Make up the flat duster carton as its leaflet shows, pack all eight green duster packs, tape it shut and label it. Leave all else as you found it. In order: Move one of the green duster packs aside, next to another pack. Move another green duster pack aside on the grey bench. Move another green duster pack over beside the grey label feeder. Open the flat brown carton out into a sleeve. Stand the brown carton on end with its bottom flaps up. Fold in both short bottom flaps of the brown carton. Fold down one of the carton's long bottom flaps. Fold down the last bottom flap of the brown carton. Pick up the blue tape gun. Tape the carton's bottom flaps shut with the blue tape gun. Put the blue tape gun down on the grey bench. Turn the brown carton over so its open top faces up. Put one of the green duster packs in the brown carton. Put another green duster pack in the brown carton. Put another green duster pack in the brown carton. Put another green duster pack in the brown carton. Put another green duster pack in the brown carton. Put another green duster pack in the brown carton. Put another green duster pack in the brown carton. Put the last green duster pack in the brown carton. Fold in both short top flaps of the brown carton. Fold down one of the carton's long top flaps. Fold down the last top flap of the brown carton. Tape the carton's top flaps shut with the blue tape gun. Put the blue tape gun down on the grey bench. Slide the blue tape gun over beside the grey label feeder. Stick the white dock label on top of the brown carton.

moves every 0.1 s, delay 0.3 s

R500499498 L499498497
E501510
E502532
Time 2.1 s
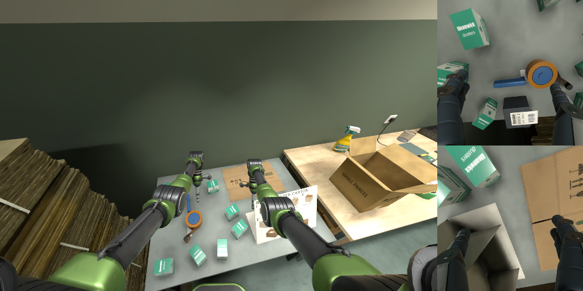C543 R553722370500600500498500600126t500425646i512574647m488574647e554636306 L469711376500600500501500400126t500575645i512426647m488426647e456626312 E499542

E503557
E504570
L500499498 E504559
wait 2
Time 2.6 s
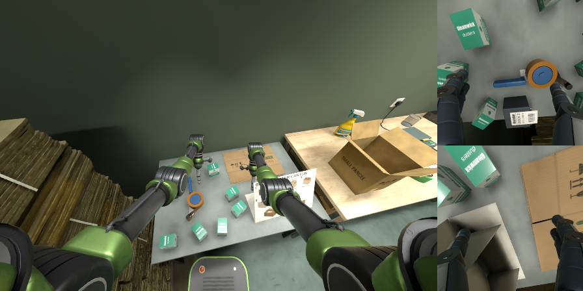C549 R554720371500600500499500600126t500425646i512574647m488574647e554633307 L470709377500600500501500400126t500575645i512426647m488426647e457624313 E499548

hold
hold
hold
L499498497
hold
R499494504502500500500
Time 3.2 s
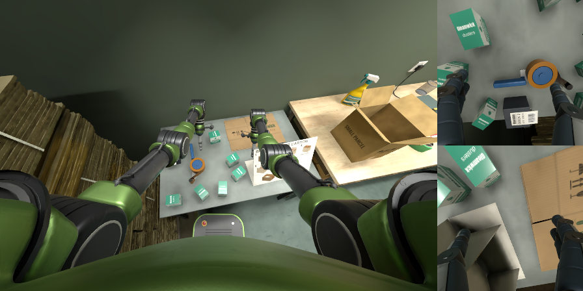C561 R556716373500600500500500600126t500425646i512574647m488574647e555629309 L472705380500600500500500400126t500575645i512426647m488426647e458619317 E500560

R499486513506500500500
R500476525510500500500
R500468534513500500500
R500464537514500500500
R500465534513500500500
R500473524510500500500
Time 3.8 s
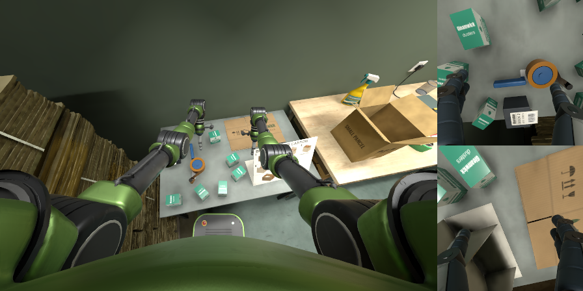C561 R556714375500600503500497600126t500425646i512574647m488574647e555630309 L472705380500600500500500400126t500575645i512426647m488426647e458619317 E500560

R500483514
hold
hold
R499498499501500500500
R499499498
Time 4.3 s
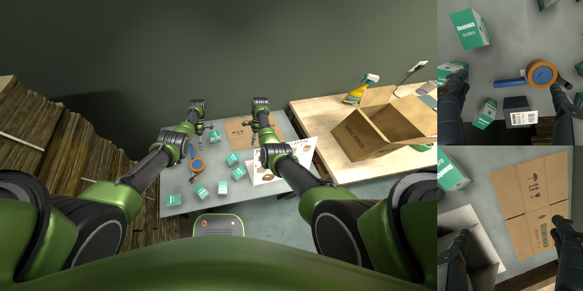C561 R556701389500598520500480598126t500425646i512574647m488574647e556629309 L472705380500600500500500400126t500575645i512426647m488426647e458619317 E500560

hold
hold
hold
hold
hold
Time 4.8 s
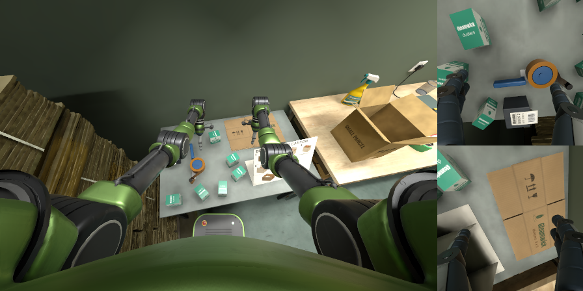C561 R556701390500598521500479598126t500425646i512574647m488574647e555629309 L472705380500600500500500400126t500575645i512426647m488426647e458619317 E500560

R500498498
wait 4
B505497503
B513492508
B523486515
B531482520
B539478524
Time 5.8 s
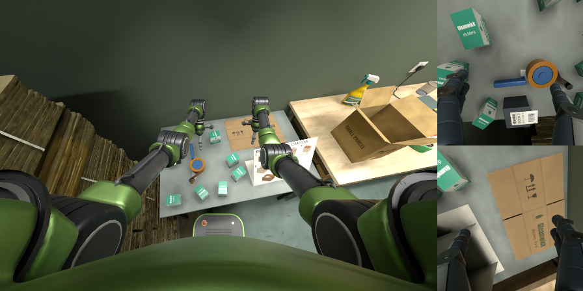C561 R556700390500598521500479598126t500425646i512574647m488574647e556629309 L472705381500600500500500400126t500575645i512426647m488426647e458619318 E500560

B543475526
B546473528
B546473529
B544475528
B540477526
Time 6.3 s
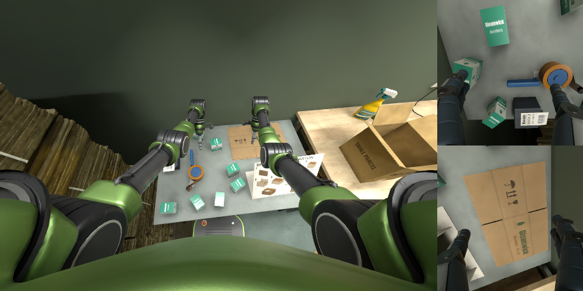C561 R556701390500598521500479598126t500425646i512574647m488574647e556629310 L472705380500600500500500400126t500575645i512426647m488426647e458618318 E500560

B535480522
B527484517
B518489512
B509495506
hold
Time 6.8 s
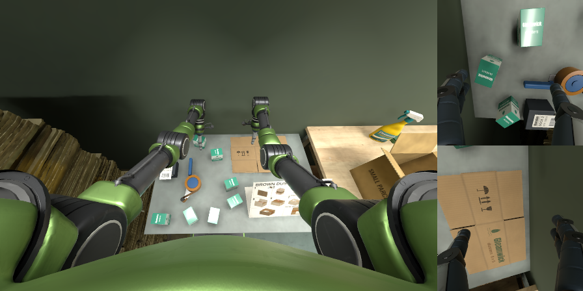C561 R556701389500598521500479598126t500425646i512574647m488574647e555630306 L472705380500600500500500400126t500575645i512426647m488426647e457620314 E500560

hold
hold
hold
hold
hold
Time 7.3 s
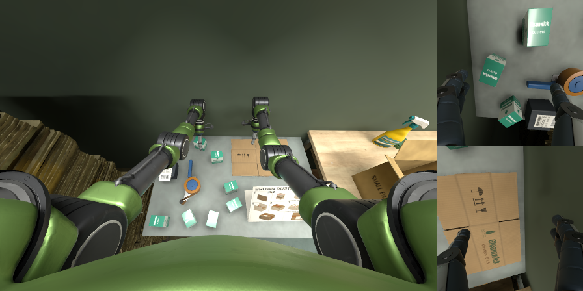C561 R556700389500598521500479598126t500425646i512574647m488574647e555630308 L472705380500600500500500400126t500575645i512426647m488426647e457620316 E500560

hold
hold
hold
hold
hold
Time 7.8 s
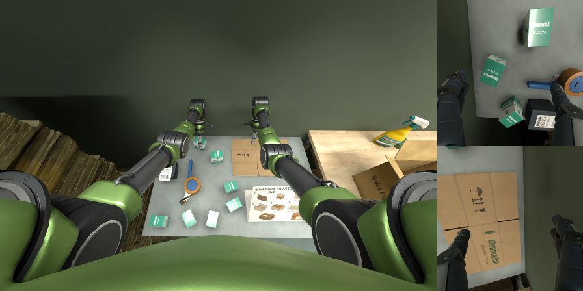C561 R556701389500598521500479598126t500425646i512574647m488574647e555629308 L472705380500600500500500400126t500575645i512426647m488426647e457619316 E500560

hold
hold
L516507493503510496500t500494500i500506500m500506500
L532514488506520492500t500488500i500512500m500512500
L544521480509534489500t500488500i500512500m500512500
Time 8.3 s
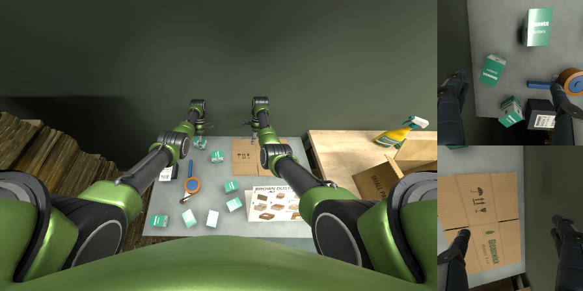C561 R556701390500598521500479598126t500425646i512574647m488574647e556629309 L472705380500600500500500400126t500575645i512426647m488426647e458619317 E500560

L546521474511544490500t500489500i500511500m500511500
L538517468512551494500t500489500i500511500m500511500
L526510463513554499500t500489500i500511500m500511500
L515502459513555504500t500489500i500511500m500511500
L507495454512556509500t500494500i500503500m500503500
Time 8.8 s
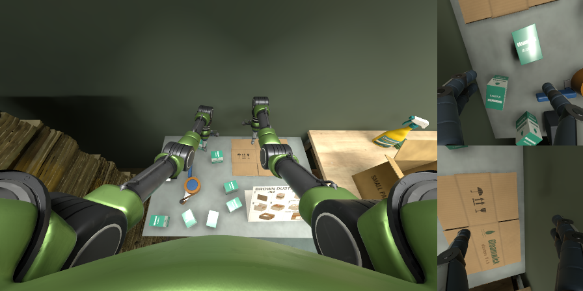C561 R556701390500598521500479598126t500425646i512574647m488574647e555629309 L485711375512599507465511407102t500561646i512441647m488441647e462628309 E500560

L506491450510556512500t500494500i500505500m500505500
L508489446508556513500t500498500i500503500m500503500
L514491445506556513500t500496500i500504500m500504500
L520494444504556512500t500495500i500503500m500503500
L527500444502556511500t500485498i500511499m500511499
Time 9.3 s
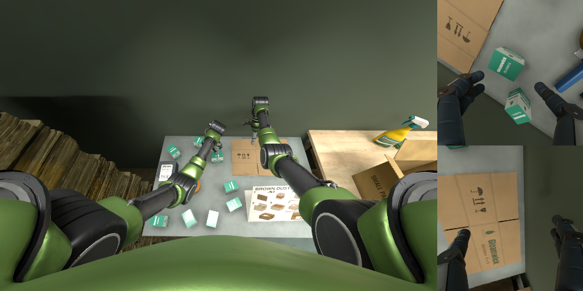C561 R556701390500598521500479598126t500425646i512574647m488574647e555629309 L491712359512598513410517459079t500548646i512452647m488452647e463646283 E500560

L532505443500556510500t500497500i500503500m500503500
L536512443498557509500t500503500i500499500m500499500
L539517442497557508500i500496500m500496500
L542522440496557507500
L542526439496556506500
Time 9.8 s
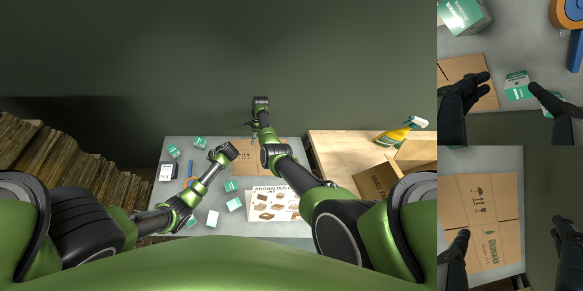C561 R556701390500598521500479598126t500425646i512574647m488574647e555629310 L500711338506599510406502534062t500539645i512459647m488459647e458654261 E500560

L538526443496550505500
L530524451496542504500
L520516466497528502500
L510509481
hold
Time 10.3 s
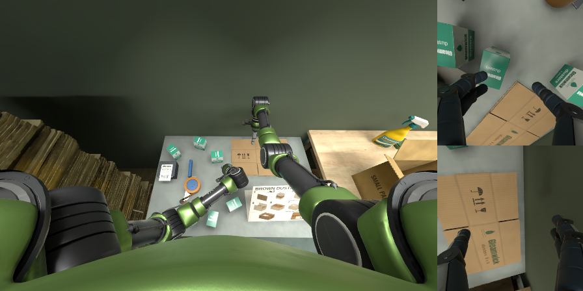C561 R556701390500598521500479598126t500425646i512574647m488574647e555629310 L515719317501600503448498586071t500544646i512456647m488456647e453656250 E500560

L501501497
hold
hold
hold
hold
hold
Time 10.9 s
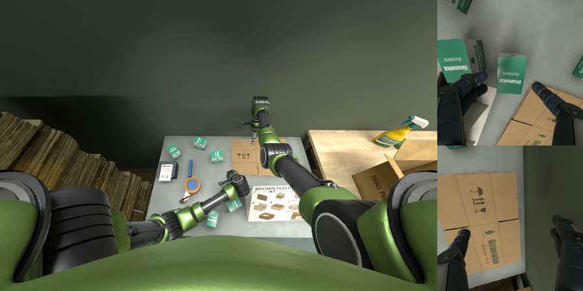C561 R556701390500598521500479598126t500425646i512574647m488574647e555629310 L520723309500600500471500596071t500545646i512456647m488456647e451656248 E500560

L499499498
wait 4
L500517500
L501533501t500496500i500504500m500504500
L501539501t500495500i500505500m500505500
L501532500t500495500i500505500m500505500
L500520500t500495500i500505500m500505500
